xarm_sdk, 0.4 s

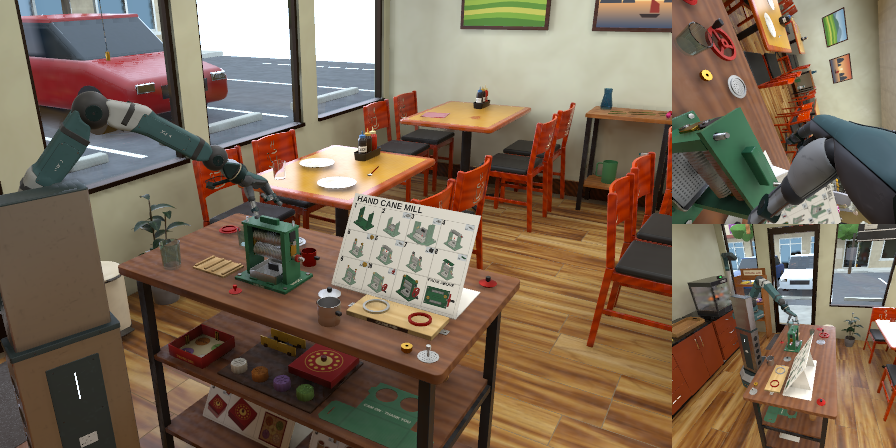R -89 -655 242, -44 -21 -87, 33 -94 6, 71, tips 15 -12 123, 15 103 124, 6 43 75. Base. Camera -1636 272 878, 74 -57 -36, -62 -79 -2
arm.set_servo_cartesian([-89.1, -655.0, 241.7, 176.4, 29.2, 17.7])
arm.set_gripper_position(627)
arm.move_thumb(15.3, -12.4, 123.0)
arm.move_index(15.3, 103.5, 124.5)
arm.move_middle(6.0, 43.3, 74.6)
base.move(0.0, 0.0, 0.0)

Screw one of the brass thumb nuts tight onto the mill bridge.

arm.set_servo_cartesian([-78.7, -659.5, 266.3, 176.3, 27.7, 17.4])
arm.set_gripper_position(397)
arm.move_thumb(15.4, 7.3, 124.4)
arm.move_index(15.4, 86.7, 125.3)
arm.move_middle(5.9, 43.5, 74.6)
